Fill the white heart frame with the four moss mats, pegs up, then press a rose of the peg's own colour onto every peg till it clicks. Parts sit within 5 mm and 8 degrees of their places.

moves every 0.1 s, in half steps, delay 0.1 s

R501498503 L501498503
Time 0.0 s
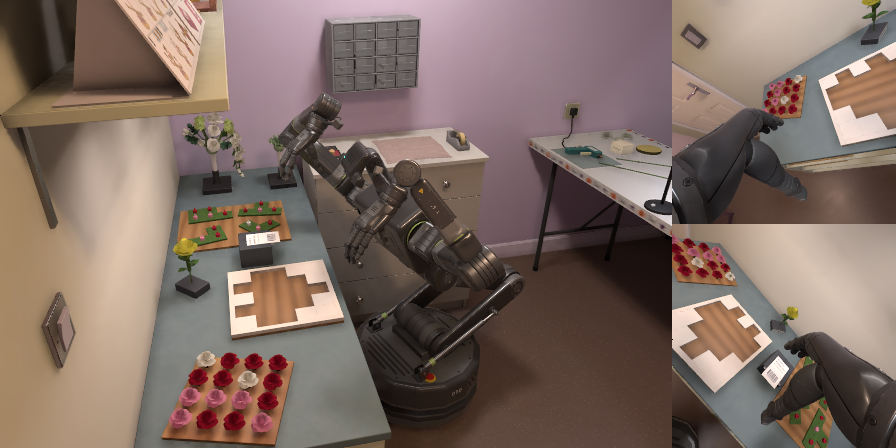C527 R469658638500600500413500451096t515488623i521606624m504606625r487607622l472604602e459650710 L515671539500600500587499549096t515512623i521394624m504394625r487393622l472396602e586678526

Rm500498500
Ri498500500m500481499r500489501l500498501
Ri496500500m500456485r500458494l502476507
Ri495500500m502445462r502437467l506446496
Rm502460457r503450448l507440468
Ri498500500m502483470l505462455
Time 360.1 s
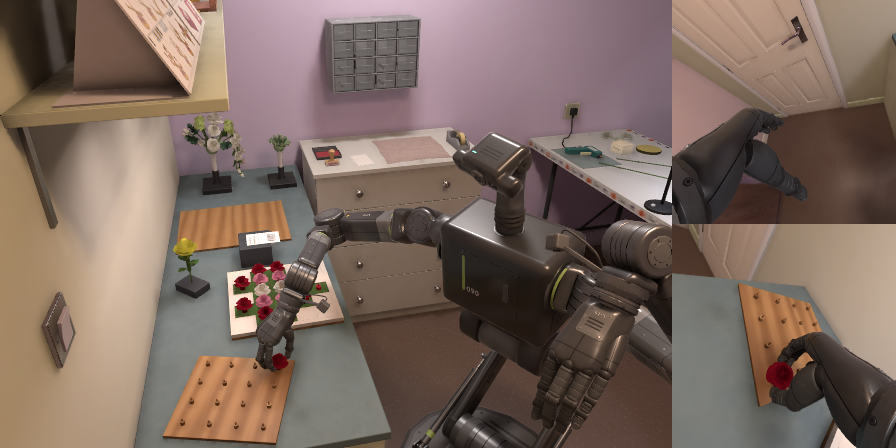C527 R457730502500600500429500430040t515519624i524574626m507575625r490541560l479540554e492685597 L574635382500600500575500567096t515512623i521394624m504394625r487393622l472396602e642646388

hold
Rr500501498l500501498
hold
R502490501
R502472501t502517497r499501499l500501499
R501446503
R502418505499498502500
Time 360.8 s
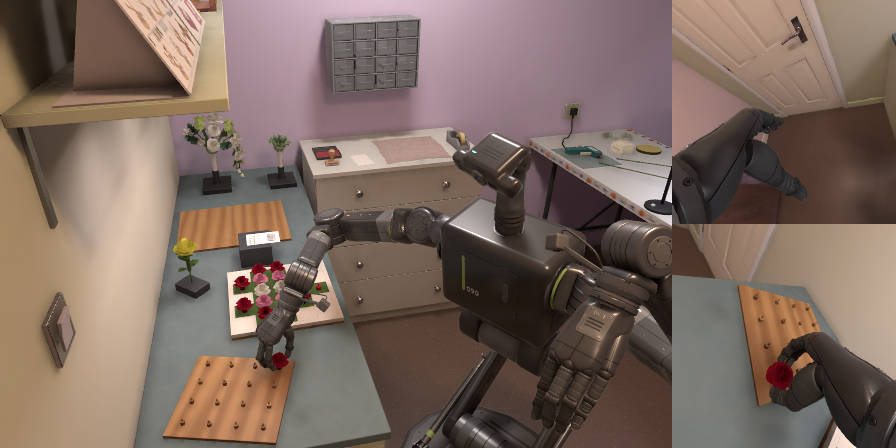C527 R457729502500600500429500430040t515519624i524574625m507575625r490542557l478541551e492685597 L574635382500600500575500567096t515512623i521394624m504394625r487393622l472396602e642646388

R510418528500494500500
R519436562500492500500
R525464593500490500500
R529484606500490500500e579314585
R530494609501488498500
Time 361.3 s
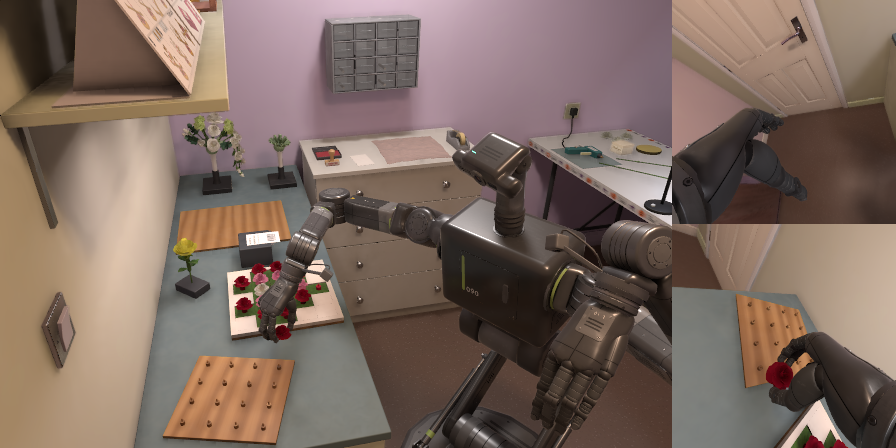C527 R460713513500600500433500426040t516519624i524573625m507574625r490543556l478542551e497667607 L574635382500600500575499567096t515512623i521394624m504394625r487393622l472396602e642646388

R530498609499490497500
R529498611500490500500
R526496612499492502500
R527496610500490500500e597466534
R527498610501490498500e598506546
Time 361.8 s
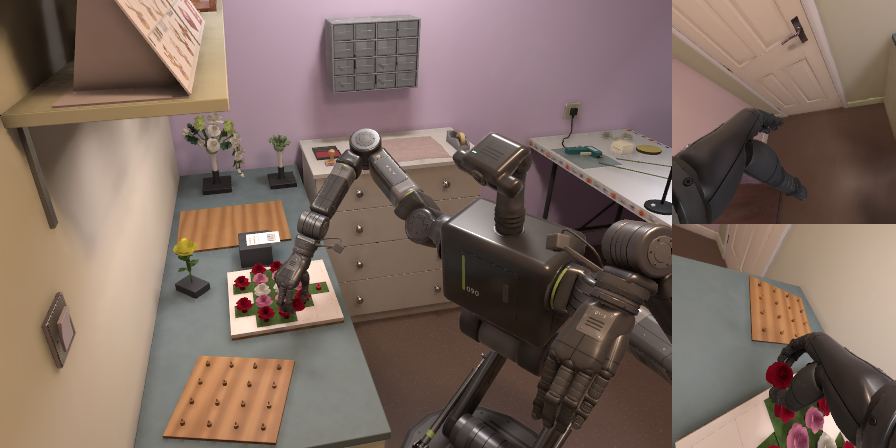C527 R467712540499600500439500420040t516519624i524573625m507574625r490543556l478542551e521629618 L575635382500600500575500567096t515512623i521394624m504394625r487393622l472396602e642646388

R530500609501490498500
R530500609500490500500
R531500607501488498500
R530498609501488498500
R528508601503488499500
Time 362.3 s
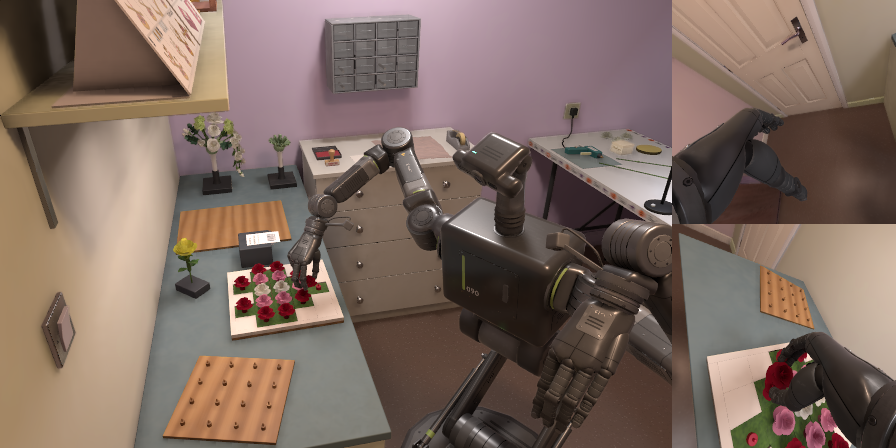C527 R475712568500600499446499416040t516519624i524573625m507574625r490543556l478542551e546635628 L575635383500600500575500567096t515512623i521394624m504394625r487393622l472396602e641646388

R525528593502488501500
R518544568
R508552536501494498500
R502542510
hold
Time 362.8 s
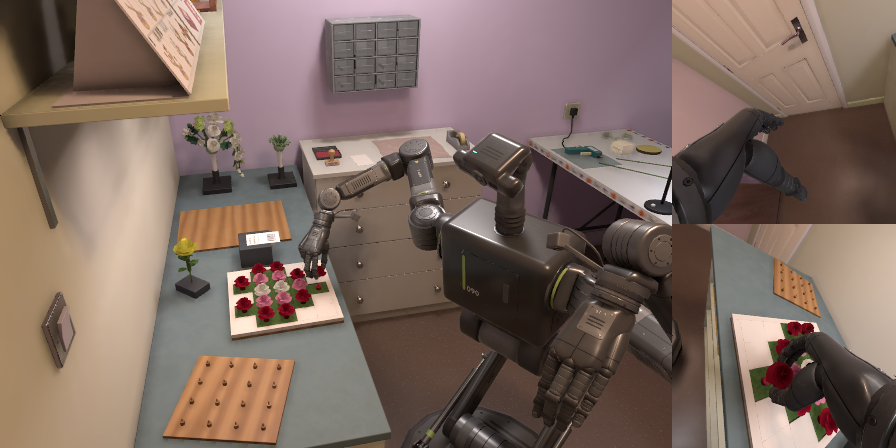C527 R480720587500600499452499412040t516519624i524573625m507574625r490543556l478542551e558645632 L575635383500600500575500567096t515512623i521394624m504394625r487393622l472396602e641646388

R498504499
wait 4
R499498497
hold
R499498497
hold
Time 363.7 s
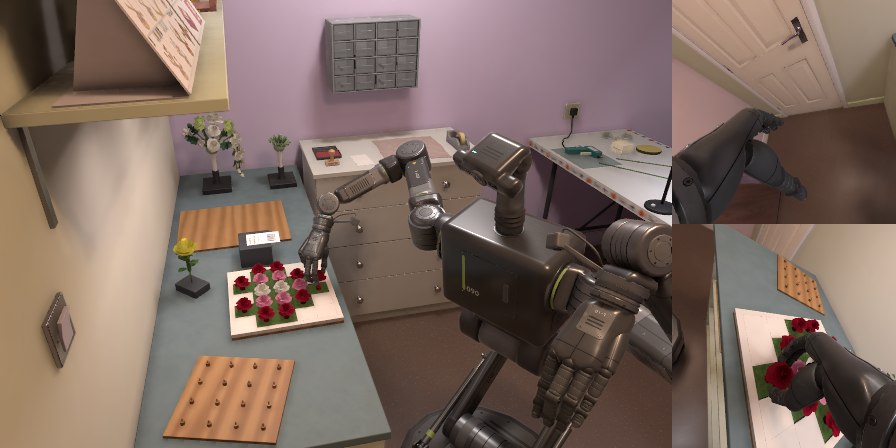C527 R480723587500600500453500412040t516519624i524573625m507574625r490543556l478542551e557646632 L575635383500600500575500567096t515512623i521394624m504394625r487393622l472396602e641646388

hold
R500504496501500503500
R499510493
R499516493
R498518495
R501520498
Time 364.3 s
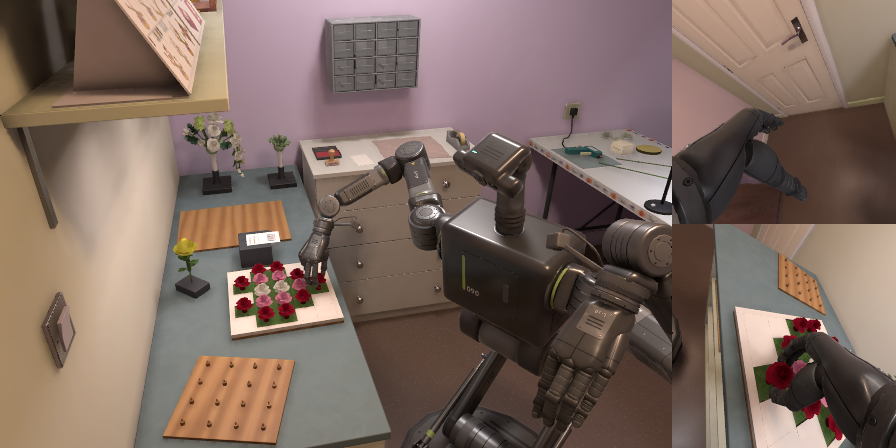C527 R480725586499600500453500412040t516519624i524573625m507574625r490543556l478542551e556647632 L575635383500600500575500567096t515512623i521394624m504394625r487393622l472396602e641646388

R501518498
R499514497
Rt500518497i499493499r500501500
hold
hold
R499502497t501514498i500495500m500494499
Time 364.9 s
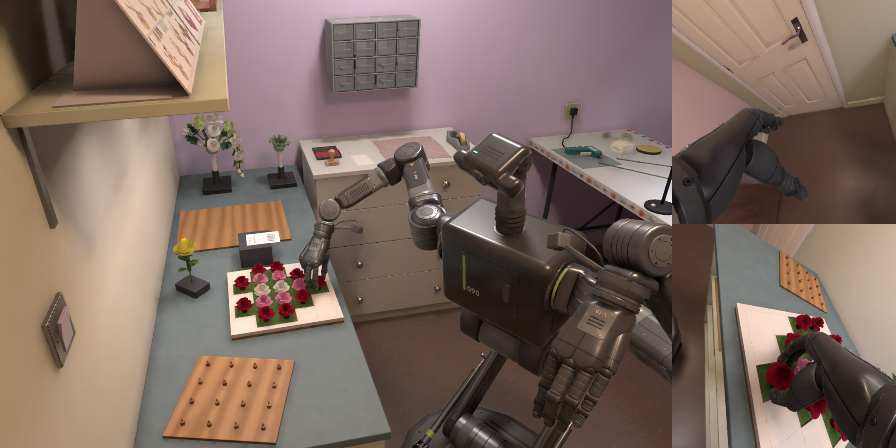C527 R480728586499600500453499412040t515517624i524572625m506573625r490543556l478542551e555648632 L575635383500600500575500567096t515512623i521394624m504394625r487393622l472396602e641646388

R499498497t500505500i500499500m500498500
R499492497t500499500i500501500m500501500
R501488498t500499500i500502500m500501500
R501488498m500501500
hold
Rt500501500i500501500m500501500r500498503l500498503
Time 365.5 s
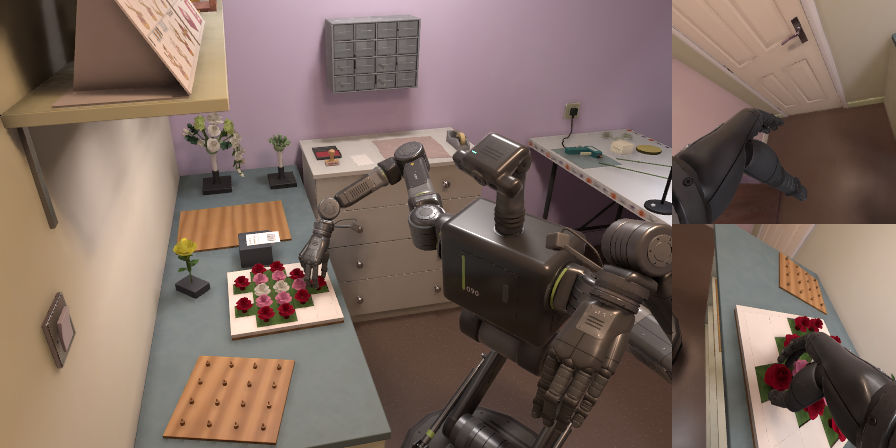C527 R480726586499600500453500412044t515515625i524574625m506574625r490543556l478542551e556647632 L575635383500600500575500567096t515512623i521394624m504394625r487393622l472396602e641646388

Rt500504500i500497500m500497500r500497510l501497509
Rt500506500i500495500m500495500
Rt500506500i500495500m500495500
Rt500501500i500495500m500498500
Ri500494500m500500499
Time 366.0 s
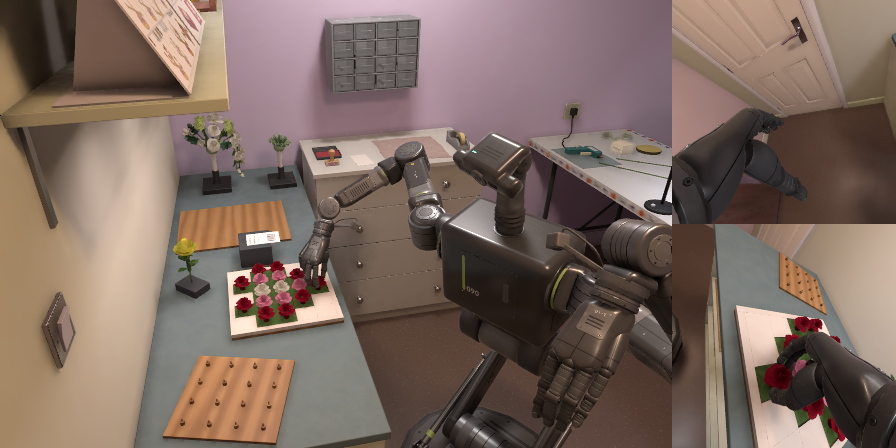C527 R480726586499600500453500412038t515518625i524571625m506572626r490540565l479539559e556647632 L575635383500600500575500567096t515512623i521394624m504394625r487393622l472396602e641646388

Rt500503499i499499499m500498499
Rt501511498i499498499m500496499r500500499l500500499
Rt501512498m500496499r500500498l500500498
Rt501510498i500497499r500500497
Rt500509499l500501498
R498500499m500495499
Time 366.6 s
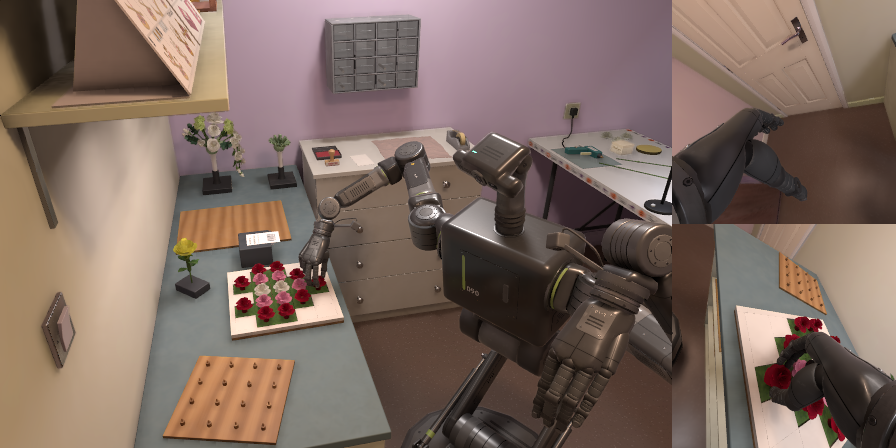C527 R480726586499600500453499412036t515520624i524569625m507572625r490540564l478539558e556647632 L575635383500600500575500567096t515512623i521394624m504394625r487393622l472396602e641646388

R498508499i499497500r500501499
R498518499
R500526500
R500532500
R500532500
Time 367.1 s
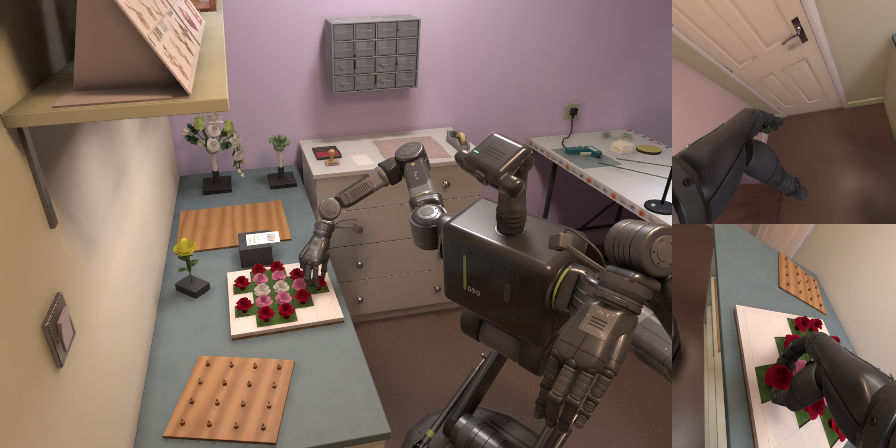C527 R480726586498600500453499412037t515518624i524568625m506571625r490541562l478540557e555648632 L575635382500600500575500567096t515512623i521394624m504394625r487393622l472396602e641646388

Rm500496499
R499528502
hold
hold
R498510504t500515498i499495499m500495500l501500499
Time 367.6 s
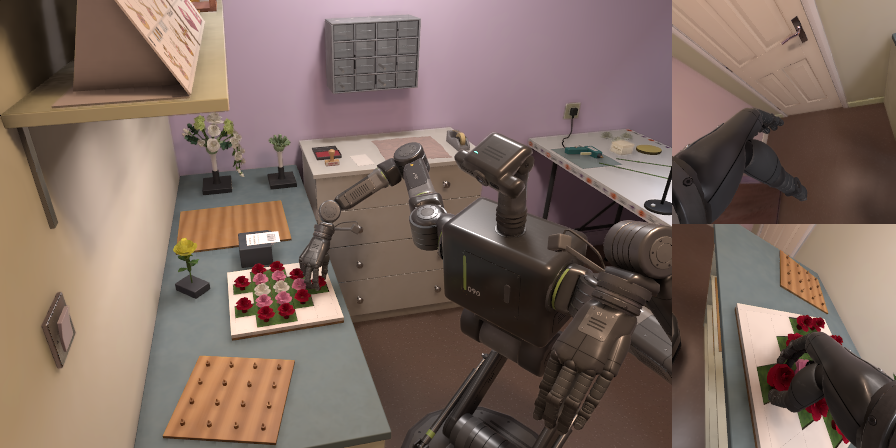C527 R480728586498600500453499412040t516515625i524570626m506572624r490541562l478540557e555648632 L575635382500600500575500567096t515512623i521394624m504394625r487393622l472396602e641646388

R499496502t500516498i499494499m500493500r500500499
R498478499i499494499m500491498r500500498l501500498
R498474499t500514498i499493499l500500498
R501482498t500515497i499493498m500491497r500501497l500500498
Rt500511498i500494499m500493498l500501498
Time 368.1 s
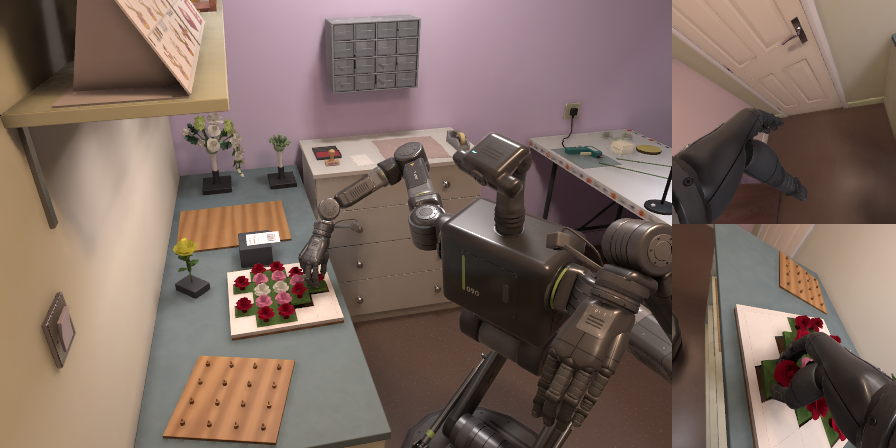C527 R480726586499600500453500412026t516525624i523565625m506567624r490541560l479540554e555648632 L575635383500600500575500567096t515512623i521394624m504394625r487393622l472396602e641646388

Rt500509498i500495499m500493498r500501497l500501498
Rl500501498
Rm499493498r500501498
R498502499t501515496i499494498m499491497
R498510499t501518496i499493498m499490497
R498516499t501519495i499493498m500490496
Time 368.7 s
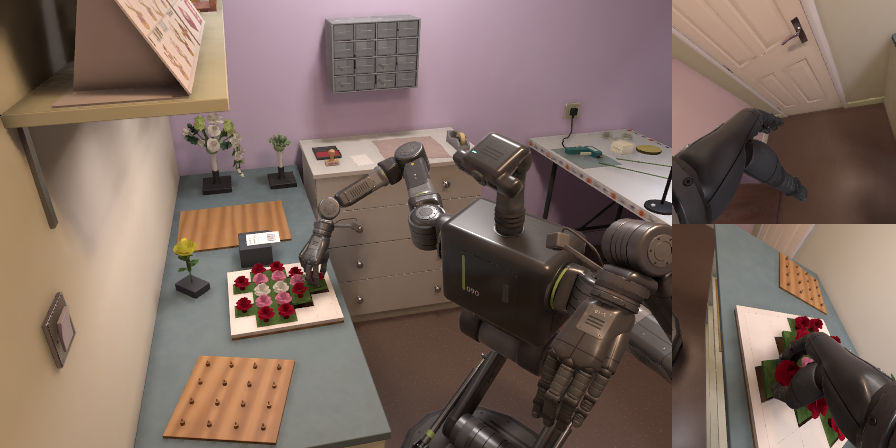C527 R480726586499600500453500412023t515526624i523562624m506566624r490543557l478541552e556647632 L575635383500600500575500567096t515512623i521394624m504394625r487393622l472396602e641646388

R500518500
R498518499t500520494i499492498m500489496
R498518499t500521494
R496516500t500522493i498491497
Rt500523493m499490497
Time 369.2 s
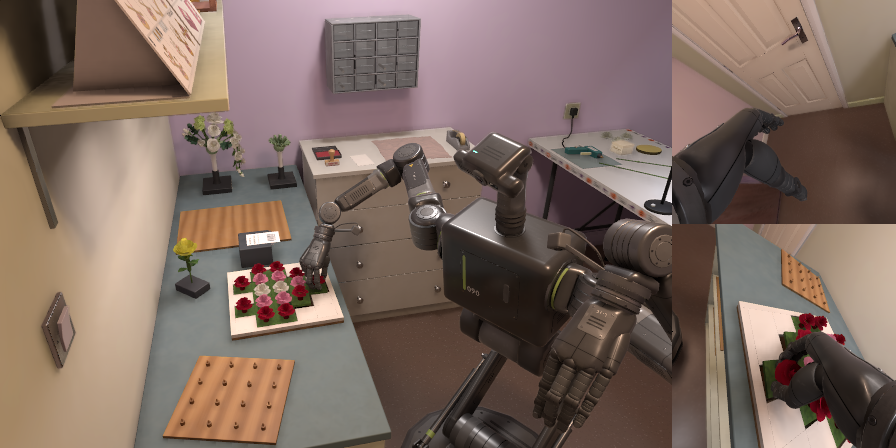C527 R480730586499600500453500412019t517527623i524561624m506563623r490543557l478541552e555649632 L575635383500600500575500567096t515512623i521394624m504394625r487393622l472396602e641646388

Rt500525492m499489496
hold
Rt500526491i499493499m500489496
Rt500521494i499494499m500491497
Rt500507498i500498499m500497499
Rt500499500i500501500m500501500
Rt500499500i500502500
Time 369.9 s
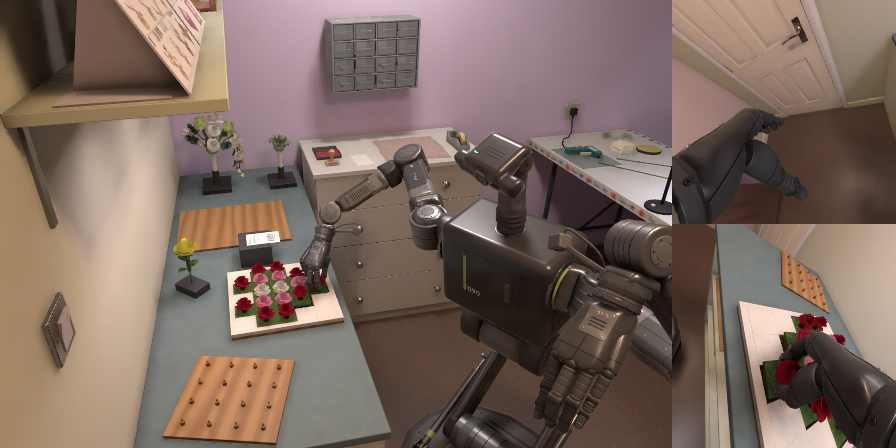C527 R480730586498600499453499412018t517527624i523559623m506562622r490543557l478541552e555649633 L575635382500600500575500567096t515512623i521394624m504394625r487393622l472396602e641646388

R496510503t500499500i500503501m500502500
Rt499498500i500504501m500503500
Rt499494500i500511502m500507501r500499501l500499501
Rt498486501i501522503m500514502r500498504l500499504
Rt498479501i501532504m500518503l500499503
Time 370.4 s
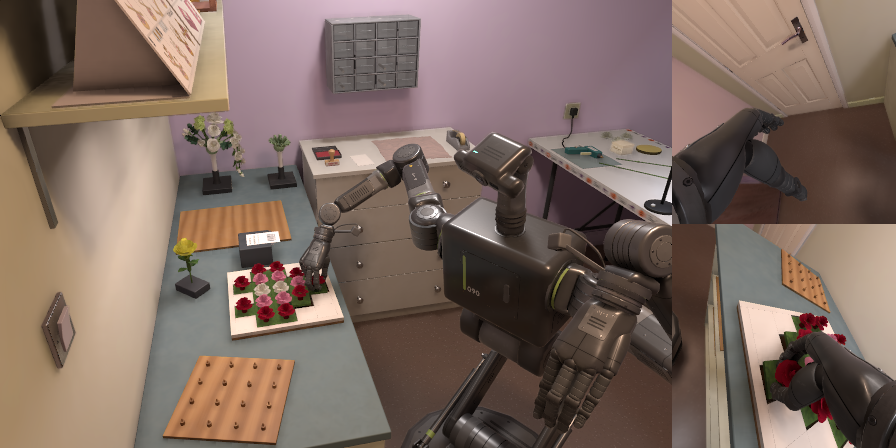C527 R480730586499600500453499412025t517523623i523560621m506567622r490542557l478541552e554649632 L575635382500600500575500567096t515512623i521394624m504394625r487393622l472396602e641646388

Ri500534502m501519502l501498503
Rt500495500i500534501m501517502r500498503l501498503
Rt500502500i501532499m501512501r500498503
Ri501519498m500509501r500499503
Ri501492501m500510503l500500502
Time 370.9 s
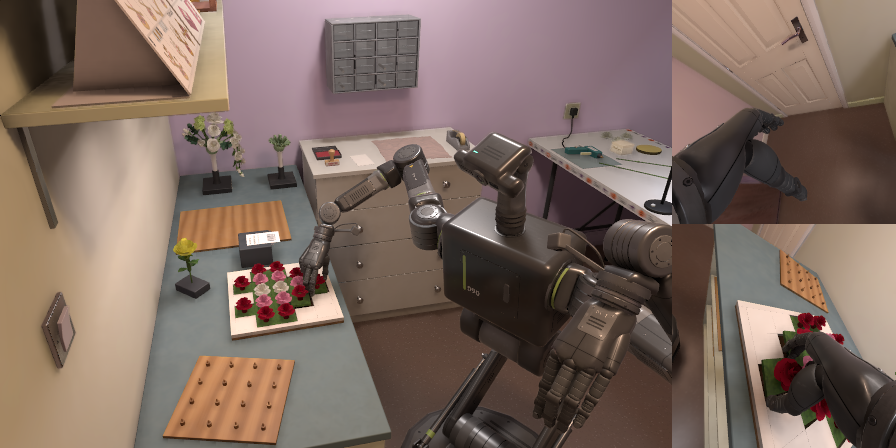C527 R480730586498600499453498412069t515507624i523598624m507583623r490539563l479538557e555650633 L575635383500600500575500567096t515512623i521394624m504394625r487393622l472396602e641646388

R501510498i500483502m500511503r500501502
R501500498i500485502m500511504
R501490498m500512504l500501501
R499480497r500501501
R499472497i500499500m500505501
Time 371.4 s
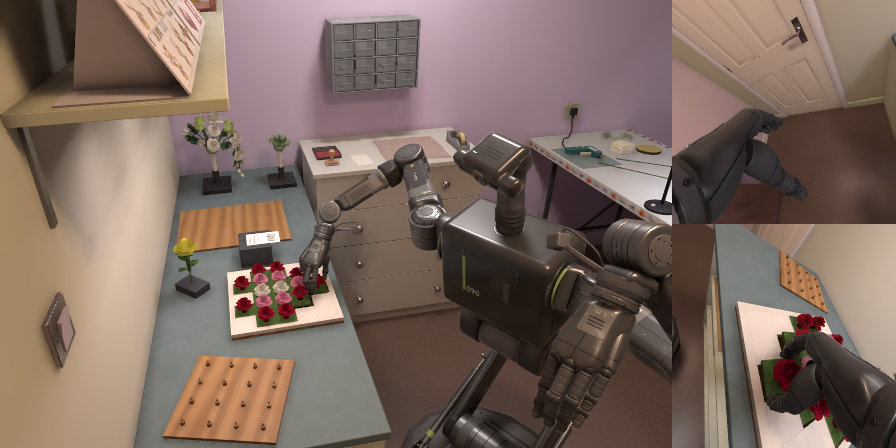C527 R480729586498600499453499412065t515509624i524586625m507592627r490540565l478539559e555649632 L575635383500600500575500567096t515512623i521394624m504394625r487393622l472396602e641646388

R501460498m500497499r500500501e506476497
R501450498m500492499
R501448498m500492498
R501452498m500495499
R500470500
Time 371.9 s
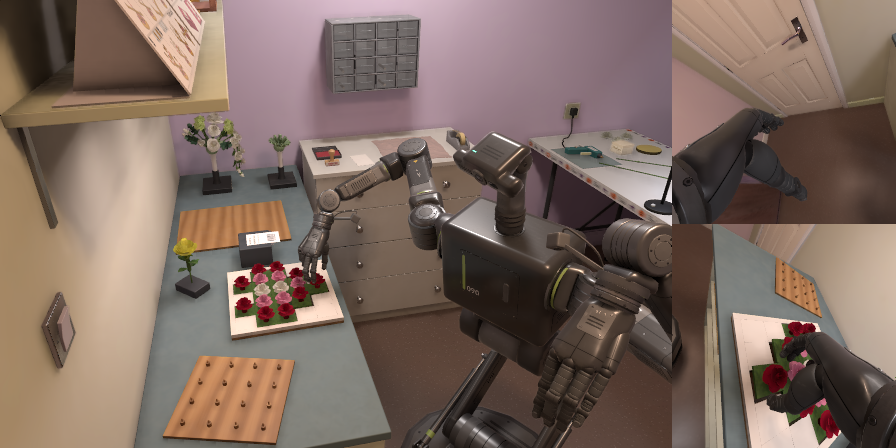C527 R480718586499600500453500412062t515509624i524585625m507587625r490540566l478539560e557644632 L575635383500600500575500567096t515512623i521394624m504394625r487393622l472396602e642646388

Rm500499500
hold
hold
R494512499496500495500t500503500i500497500m500497500
R489524499494500490500t500504500i500498500m500498500r500500499
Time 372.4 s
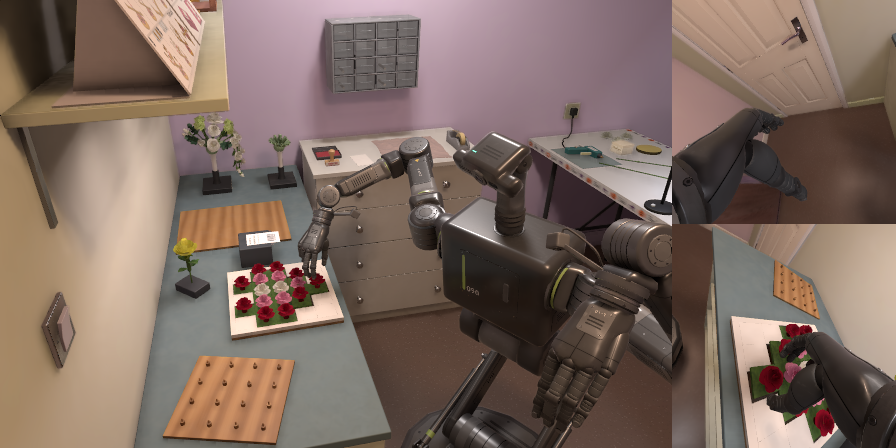C527 R480716586499600500453500412061t515509624i524585625m506585625r490540566l478539560e558643631 L575635383500600500575500567096t515512623i521394624m504394625r487393622l472396602e642646388

R489534499493500487500t500510500i500495500m500496500r500500498l501500498
R494538499494500490500t500502500i500498500m500499500r499500500l501500500
R498532499t500498500m500499500r500500501
R501522498498500499500t500496500i500501500l500500501
R501512498
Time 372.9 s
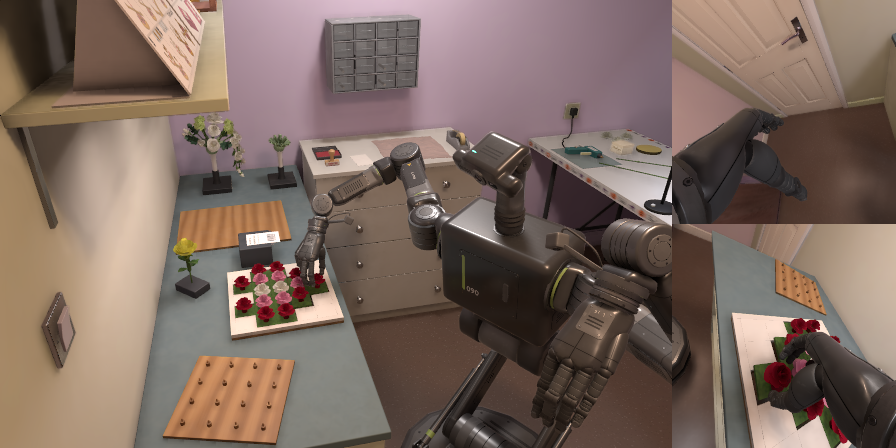C527 R478723586507600495453498412052t515514624i524581625m506582625r490540566l479539559e552648632 L574635383500600500575500567096t515512623i521394624m504394625r487393622l472396602e642646388

hold
hold
Rt500503500i500497500m500497500
Rt500505500i500495500m500495500
Rt500505500i500495500m500495500
Rt500505500i500495500m500495500
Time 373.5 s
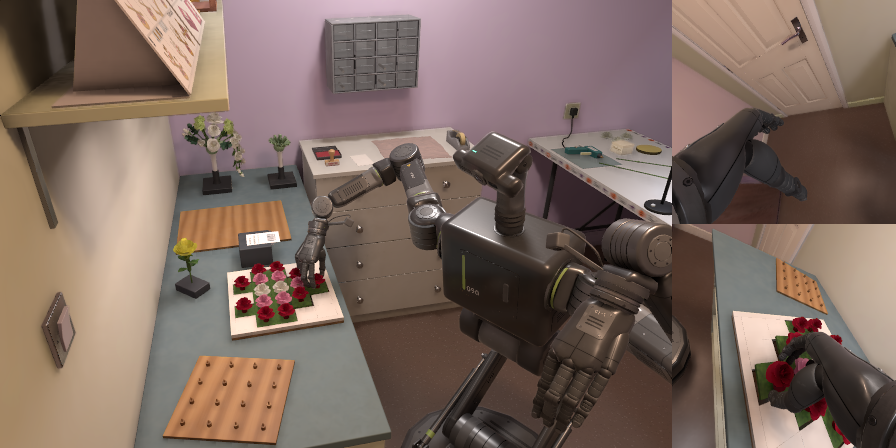C527 R479725586506600495453498412048t515515624i524578625m506578625r490540566l479539560e552649632 L575635383500600500575500567096t515512623i521394624m504394625r487393622l472396602e642646388

Rt500499500i500495500m500495500
Rt500499500i500500501m500499500
Rt500507499i500498500m500498499r500500499l500500499
Rt501516498i499496499m500496499r500500497l500500497
Rt501519497i499492498m500493498l501500497
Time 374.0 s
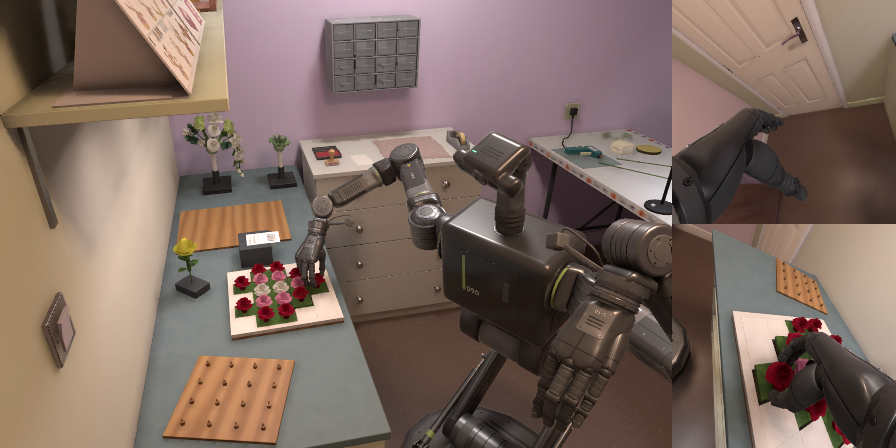C527 R479725586506600495453498412045t515516624i524576626m506575625r490540566l479539559e552649632 L575635383500600500575500567096t515512623i521394624m504394625r487393622l472396602e642646388

Rr500500497
Rt501518497i499490499m500491498r500500497l501501498
Rl500500498
Rr500500497l500500498
Ri499491498r500500497l500500498
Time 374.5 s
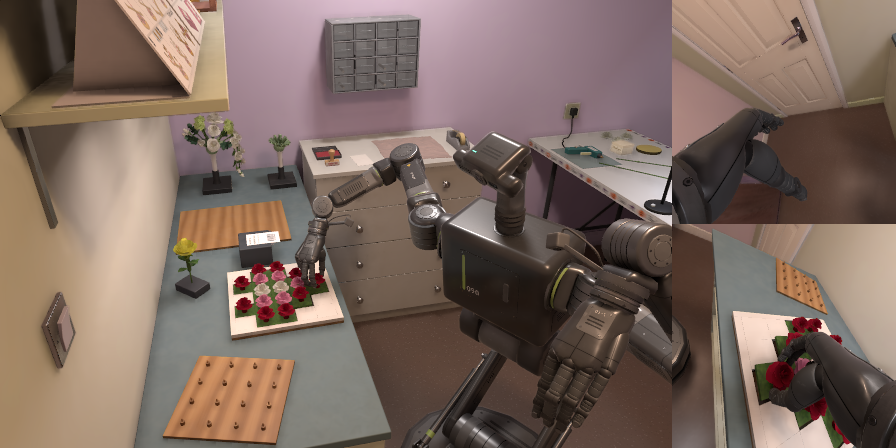C527 R479725586506600495453498412042t515517624i524575626m506574625r491540561l479540555e552649632 L575635383500600500575500567096t515512623i521394624m504394625r487393622l472396602e642646388

hold
Rr500501497l500501498
hold
hold
R504498500502500501500i499492499r499501499l500501499
R508498502504498505500
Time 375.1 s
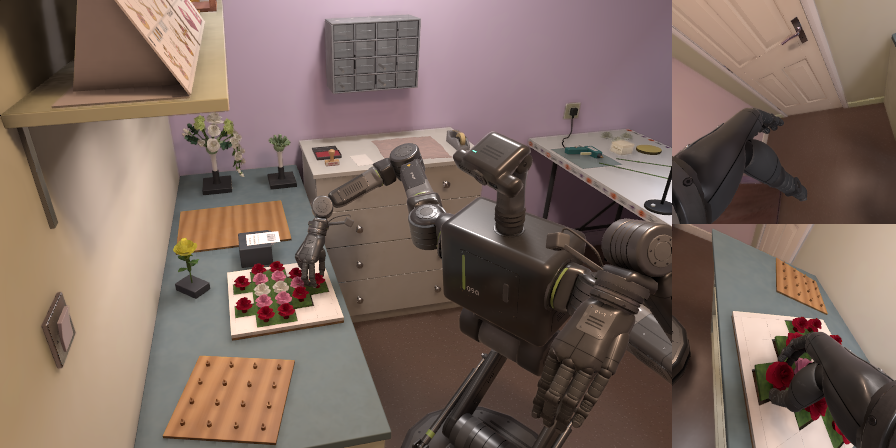C527 R479725586506600495453498412042t515517624i524575625m506574625r491541557l479541552e552649632 L575635383500600500575500567096t515512623i521394624m504394625r487393622l472396602e642646388

R510500503504496509500
R511502501505496512500r500502499
R509504500506498510500
R504508500505498507500
R500510500
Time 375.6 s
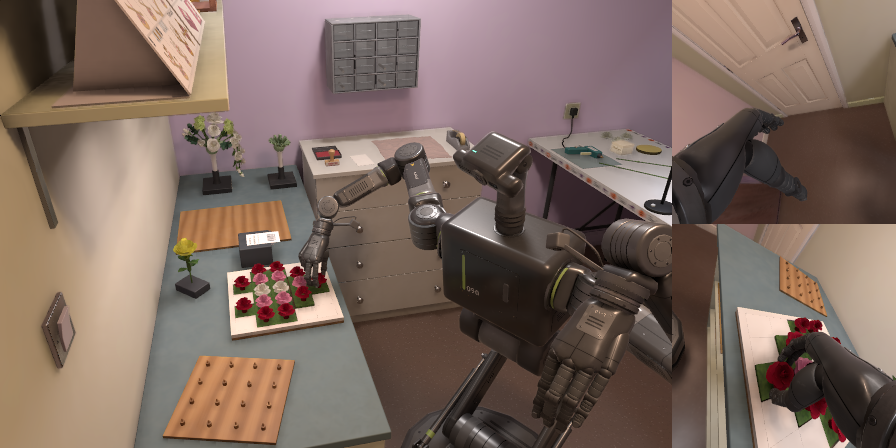C527 R480725587499600498455498411042t514517624i524575626m506575625r490543556l478541551e556648632 L575635383500600500575500567096t515512623i521394624m504394625r487393622l472396602e642646388

R500514500
R501516498
R499514497
Rt502515497i499491499m499493499
Rt500507499i500493499m500496500
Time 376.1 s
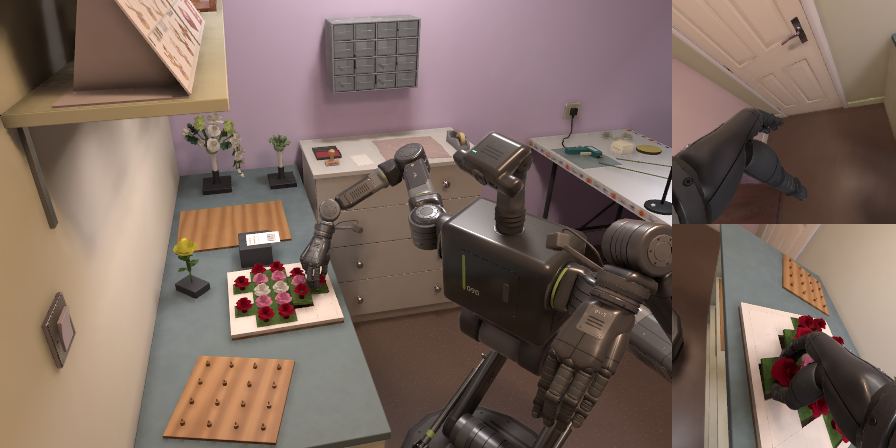C527 R481728587498600499456499410029t516525623i523571625m506569624r490543556l478541551e556649633 L575635383500600500575500567096t515512623i521394624m504394625r487393622l472396602e642646388

hold
hold
Rt499511498i499494499m500495499
R500498500500498500500t500513497i499493499m500494498
R501498503t500515496i499492498m500493498
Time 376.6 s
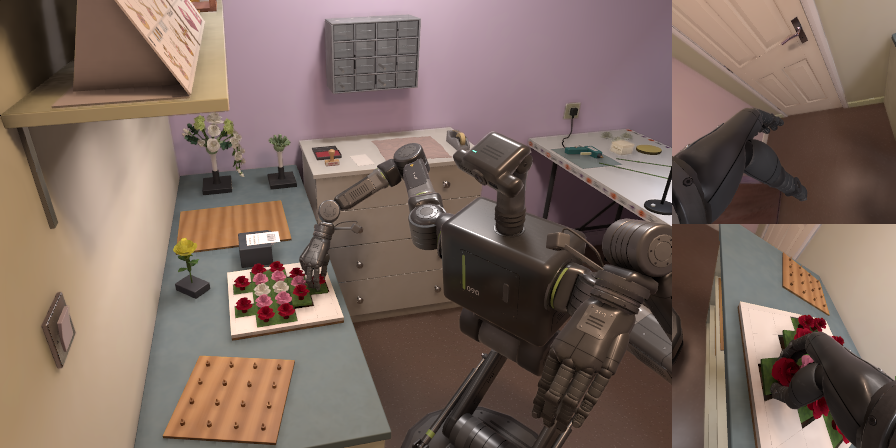C527 R480729587498600500456499410028t516525624i524569625m506567625r490543556l478541551e555649633 L575635383500600500575500567096t515512623i521394624m504394625r487393622l472396602e642646388

R502498505500496500500
R502498508500496500500t500516496i499492498
R502498508500496500500
R501498507500496500500
R502498505
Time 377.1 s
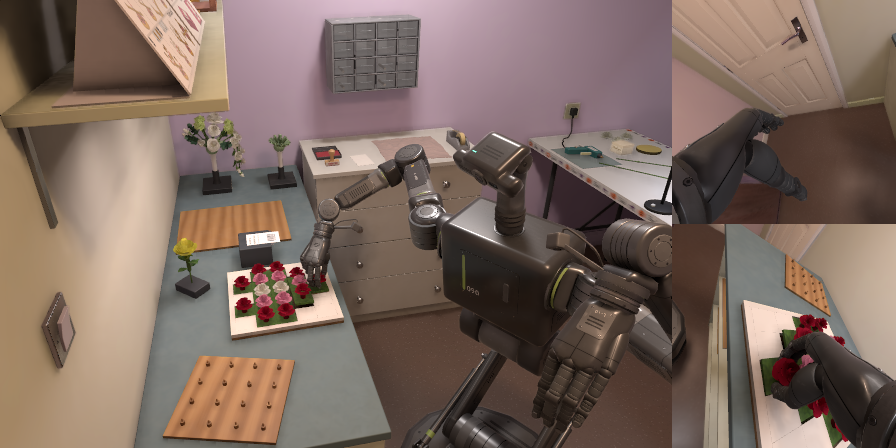C527 R481728589498600500458499409026t516526624i524567624m507566624r490543556l478541551e556649633 L575635383500600500575500567096t515512623i521394624m504394625r487393622l472396602e642646388

hold
hold
hold
R500502500504500500500
R499504497509500500500
R500506496511502501500
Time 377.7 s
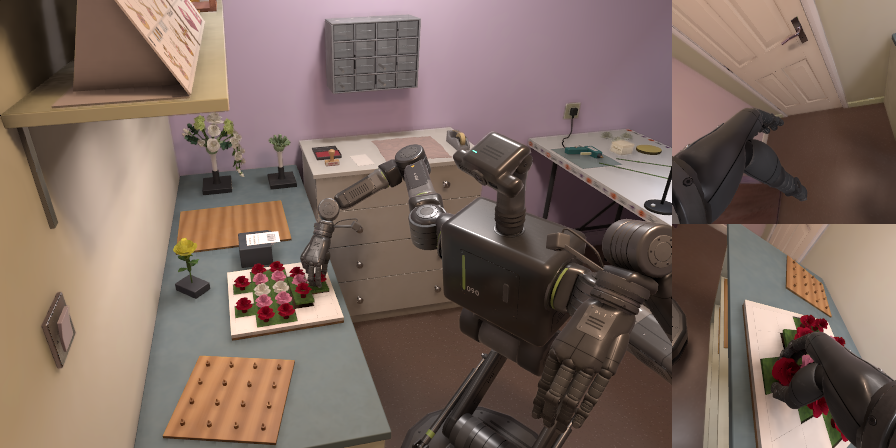C527 R481728589498600500459500409026t516526624i524568624m507567624r490543556l478541551e556649633 L575635383500600500575500567096t515512623i521394624m504394625r487393622l472396602e642646388

R500506496511502501500
R500506496511502501500
R500506496511502501500
R500506496511502501500
R501506498510500498500
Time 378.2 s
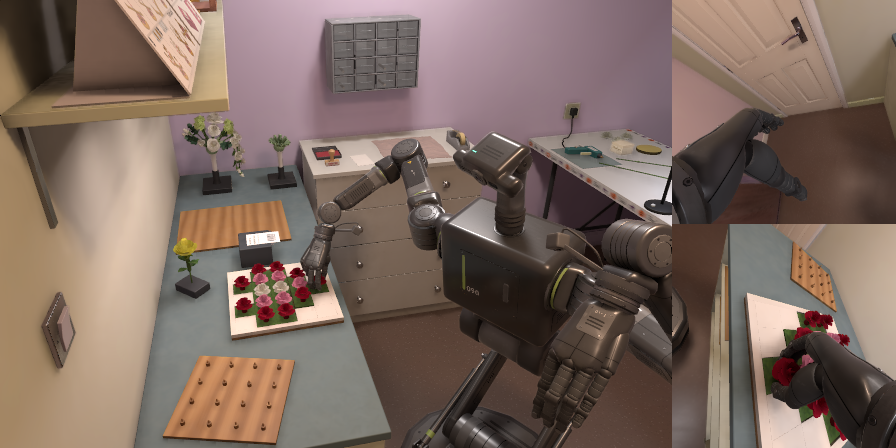C527 R481730588497599510457508410026t516526624i524568624m507567624r490543556l478541551e553644632 L575635383500600500575500567096t515512623i521394624m504394625r487393622l472396602e642646388

R501502498507500499500t499515496i499493499
hold
R500500500
hold
hold
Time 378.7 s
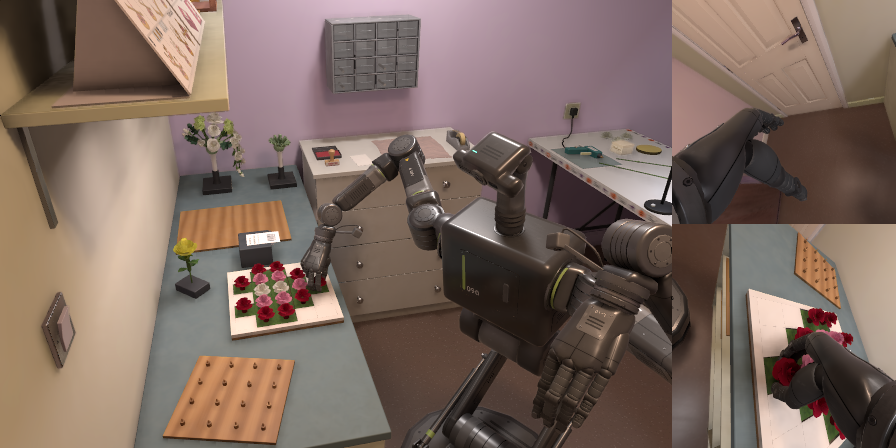C527 R481731588498599514457512411028t516524624i524568625m507567624r490543556l478541551e551641631 L575635383500600500575500567096t515512623i521394624m504394625r487393622l472396602e642646388

Rt500508498i499496499m500497499
Rt501500500i500499500m500499500
Rt500499500i500501500m500501500
Rt500499500i500502500m500502500
Rt499498500i500502500m500502500
Rt500498500i500502500m500503500
R499498497t499491500i500509500m500509500r500498504l500499502
Rt500487500i499516500m500514500l501498505
Ri499517500m500512501r500498507l500499504
Ri499516500
Ri500516499r500500503l500500502
